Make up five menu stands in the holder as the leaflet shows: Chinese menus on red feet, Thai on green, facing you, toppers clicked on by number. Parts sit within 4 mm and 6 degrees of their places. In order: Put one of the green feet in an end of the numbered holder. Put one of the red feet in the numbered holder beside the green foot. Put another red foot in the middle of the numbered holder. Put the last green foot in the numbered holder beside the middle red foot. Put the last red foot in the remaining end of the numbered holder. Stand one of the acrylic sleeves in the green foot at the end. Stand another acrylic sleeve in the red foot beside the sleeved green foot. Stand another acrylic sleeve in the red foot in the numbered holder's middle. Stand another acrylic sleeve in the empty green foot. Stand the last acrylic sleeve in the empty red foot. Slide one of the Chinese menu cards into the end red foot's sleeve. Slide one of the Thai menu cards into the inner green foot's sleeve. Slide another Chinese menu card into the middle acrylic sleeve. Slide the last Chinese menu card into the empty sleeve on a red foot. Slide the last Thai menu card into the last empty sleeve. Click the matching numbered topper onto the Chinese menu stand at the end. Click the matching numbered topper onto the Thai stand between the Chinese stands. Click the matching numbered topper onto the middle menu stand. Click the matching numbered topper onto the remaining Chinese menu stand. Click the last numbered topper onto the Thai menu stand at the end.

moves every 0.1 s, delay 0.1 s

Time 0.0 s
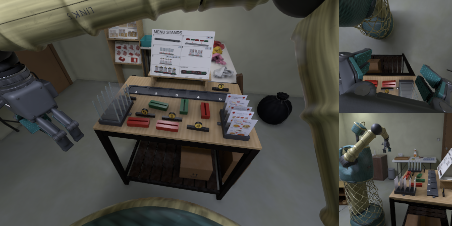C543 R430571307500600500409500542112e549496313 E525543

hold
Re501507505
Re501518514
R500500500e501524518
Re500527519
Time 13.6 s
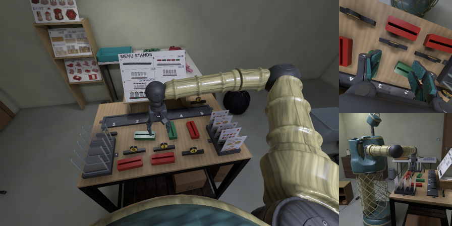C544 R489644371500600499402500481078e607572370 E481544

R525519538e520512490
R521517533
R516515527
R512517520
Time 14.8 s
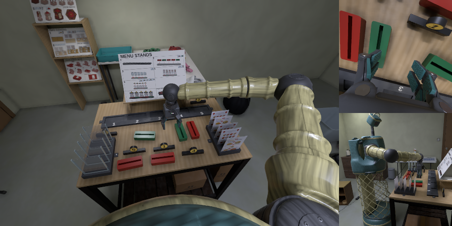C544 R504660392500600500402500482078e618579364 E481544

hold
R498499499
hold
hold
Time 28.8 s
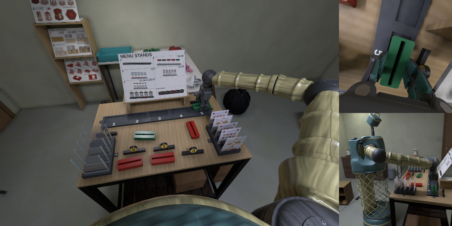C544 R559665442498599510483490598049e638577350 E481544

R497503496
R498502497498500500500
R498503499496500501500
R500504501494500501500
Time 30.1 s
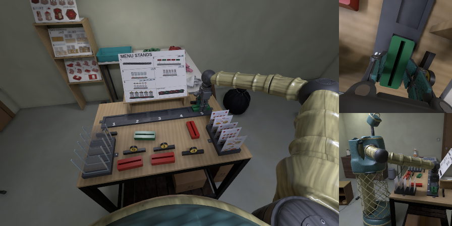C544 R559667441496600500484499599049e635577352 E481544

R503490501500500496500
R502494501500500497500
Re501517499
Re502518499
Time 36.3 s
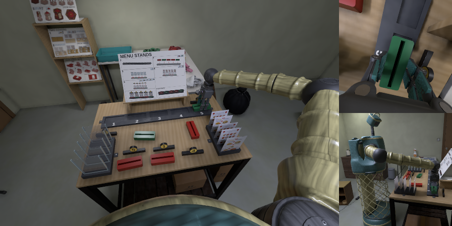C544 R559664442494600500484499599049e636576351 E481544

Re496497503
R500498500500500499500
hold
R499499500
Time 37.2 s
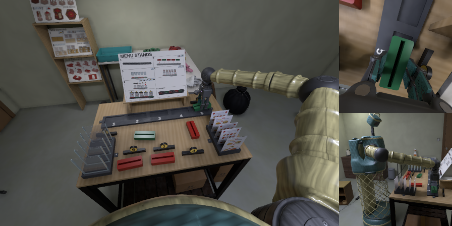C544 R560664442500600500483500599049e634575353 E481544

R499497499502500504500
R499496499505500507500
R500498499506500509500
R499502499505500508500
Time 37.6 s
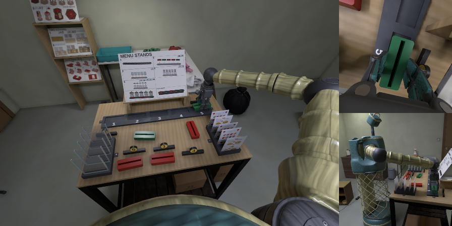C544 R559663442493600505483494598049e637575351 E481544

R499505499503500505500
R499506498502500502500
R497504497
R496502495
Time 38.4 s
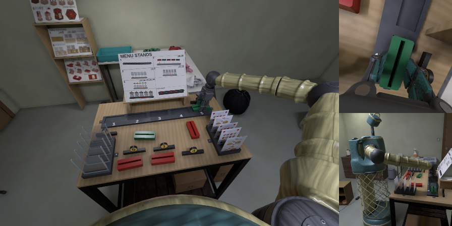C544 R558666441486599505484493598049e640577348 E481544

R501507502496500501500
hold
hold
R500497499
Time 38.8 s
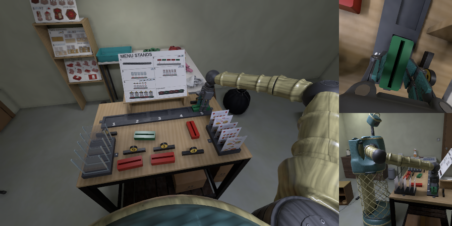C544 R559667442486599500484498599049e637578351 E481544

R500491500500500500500
R502488501500500492500
R502489501501499485500
R499494500501499488500
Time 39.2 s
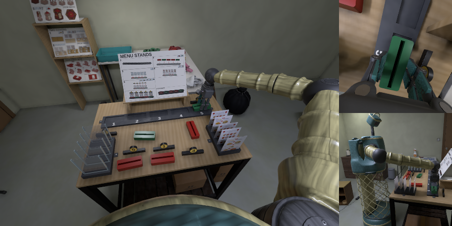C544 R559664442493600500484499599049e636576351 E481544

R498497500
hold
hold
hold
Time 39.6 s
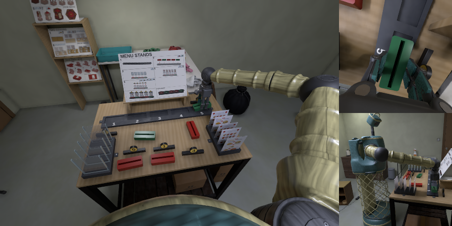C544 R560663442500600500483500599049e634574353 E481544

hold
R497498498502500505500e508506494
R496498498504500509500
R498500499505500511500
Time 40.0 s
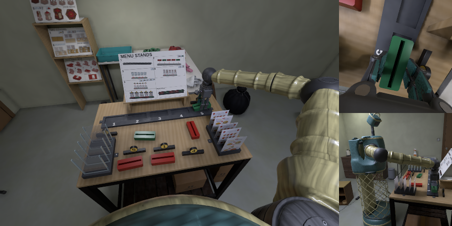C544 R559664442496600502483497599049e636576352 E481544

R498501500505500511500
R498503499503500507500
R499505498502500502500
R498505496
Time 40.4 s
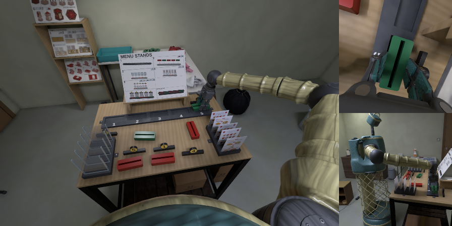C544 R558665442483598508484489598049e641578347 E481544

R496503495500500500500
R497502497498500501500
R498503499496500501500
R500504502494500501500
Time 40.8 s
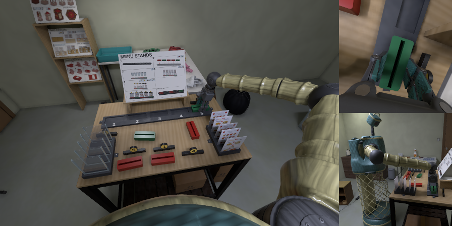C544 R558667441483598506484491598049e641579347 E481544

R501508503493500501500
R502507502496500500500
R500503500499500500500
hold
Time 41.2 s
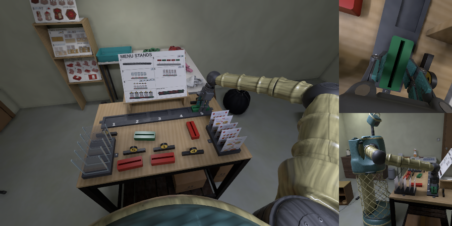C544 R558669441481598498484498599049e638580349 E481544

hold
R500500500500500500510
R500500500500500500507
hold
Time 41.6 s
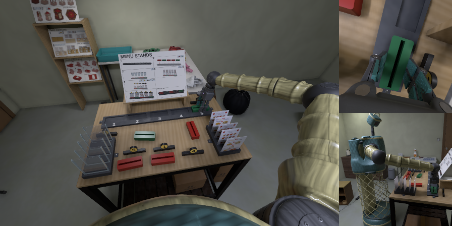C544 R558669441481598499484498599057e638580349 E481544

hold
R499498500
R499492500
R499486499
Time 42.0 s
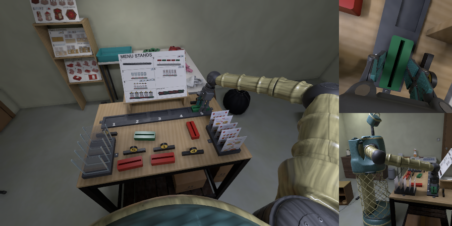C544 R558668441481598499484498599056e638580350 E481544

R499481497
R497478494500501499500
R493479485499505499500
R490482476499510499505
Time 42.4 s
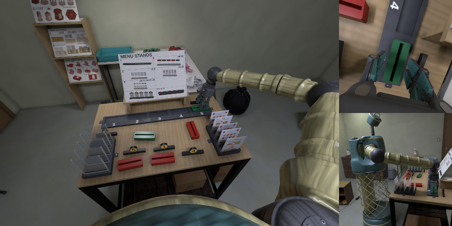C544 R558661440481598499485498599056e640577348 E481544

R489488471498520498500
R487495468497529497507e510499490
R488498471497533496500
R489498474497535496504
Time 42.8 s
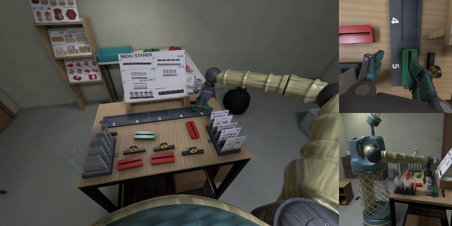C544 R552656426485599502520501598066e644574344 E481544

R490497475497535497500
R490498475496535497504
R490498476496535496500
R490498476497534496500e498500502
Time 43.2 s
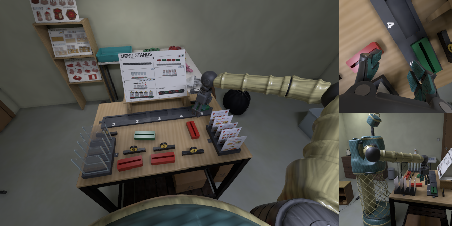C544 R548655416492600504568503573075e646573342 E481544

R490498475497531497503
R490498475497528497500
R490498474497524497500
R488498473498519498500
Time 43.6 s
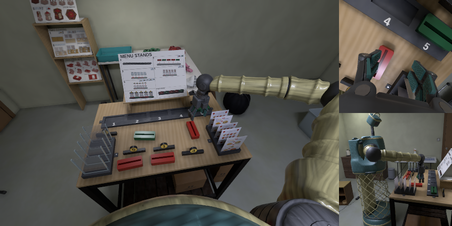C544 R544654405498600502594501535078e645572343 E481544

R489500473499511499500
R490503476499505500500
R493508484
R496511492
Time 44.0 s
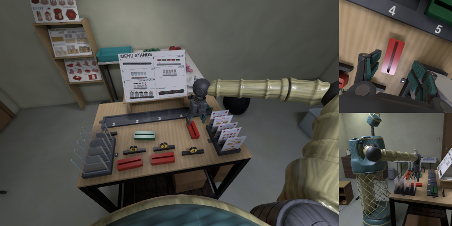C544 R539655394500600501598500520078e645572343 E481544

R498509496
R499504499
R500501500
hold
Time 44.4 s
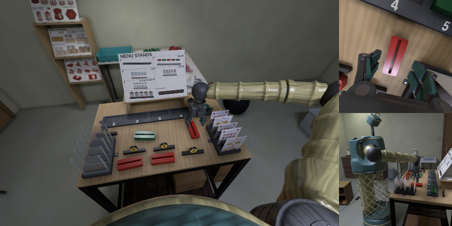C544 R539658393500600500598500520078e645573343 E481544

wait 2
R498506499500500500496
R496514498500500500494
R496522499
R498525499e495510505
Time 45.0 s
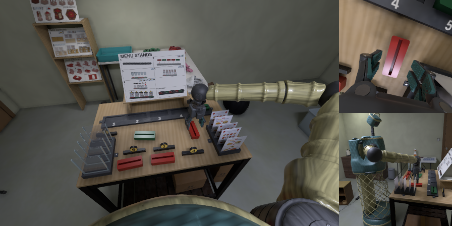C544 R538661392500600500598500520072e644573344 E481544

R499519499e499511502
R500510499e499504500
R500503499e500501500
hold
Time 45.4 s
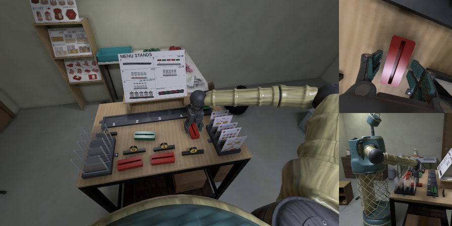C544 R538670392500600500598500520072e642577346 E481544

hold
R500500500
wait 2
R499500500500500500464
hold
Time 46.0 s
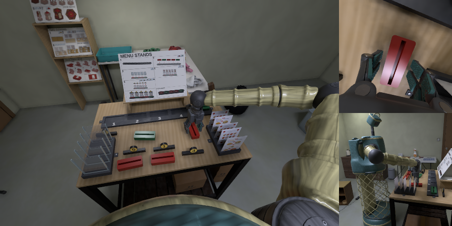C544 R538670392500600500598500520072e643577346 E481544

hold
R500499499
hold
hold
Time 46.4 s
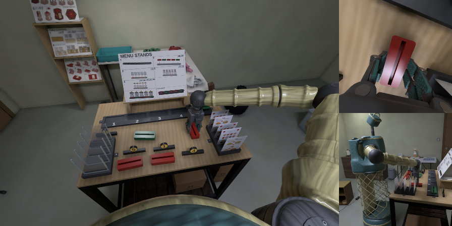C544 R538670392500600500598500520049e643577346 E481544

R499496500
R499490500
R499484501
R498480505
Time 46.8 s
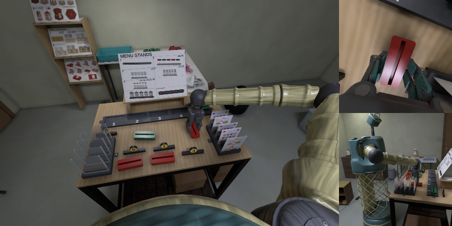C544 R538667392500600500598500520049e643576345 E481544

R495480512500496499500
R491484520500489499500
R489488526500481500500
R489493528500472500500
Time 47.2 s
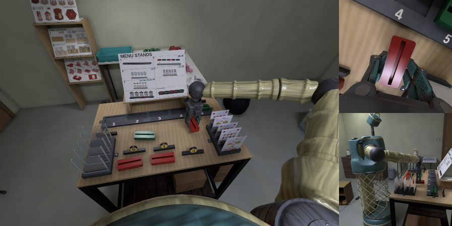C544 R535660399500600500595500532049e641573347 E481544

R490497526501467500500e485501513
R491498523501465500500
R491498521500465500500
R491497521500465500500
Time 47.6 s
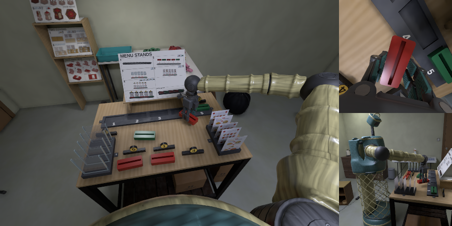C544 R531658410500600500567500574049e634572353 E481544

R491498520501465500500
R492498520501466500500
R492498520500468500500e488503509
R492498521500472500500e486503510
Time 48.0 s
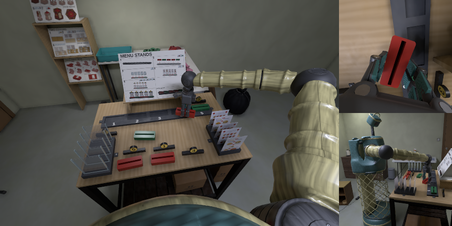C544 R528657420500600500521500598049e627571358 E481544

R491499522501476500500
R491499523501480500500
R491502523500487500500
R491505522500494500500
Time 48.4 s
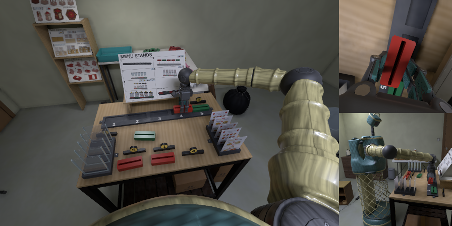C544 R524658430500600500487500599049e621572363 E481544

R493509515
R497512507
R499511501
R500506499
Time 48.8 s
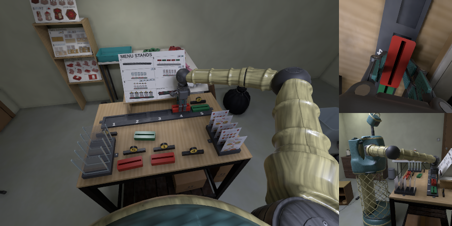C544 R522663436500600500483500599049e615574366 E481544

R499503500
hold
R500499499
hold
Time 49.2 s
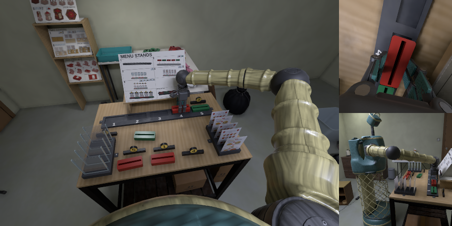C544 R522664436500600500484500599049e614575367 E481544

hold
hold
R497499499505499499500
R496499498510499497500
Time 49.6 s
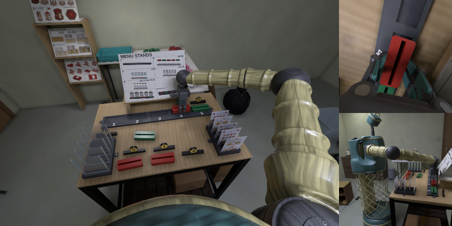C544 R522664436500600500484500599049e614574366 E481544

R497501498508500498500
R497504498503500499500
R497505497
R497504496
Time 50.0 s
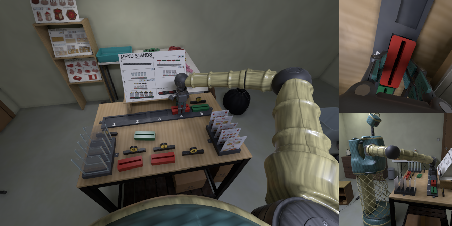C544 R521666435503599510483491598049e615574366 E481544

R498502497498500501500
R499502499496500501500
R500504501494500501500
R501506502493500501500
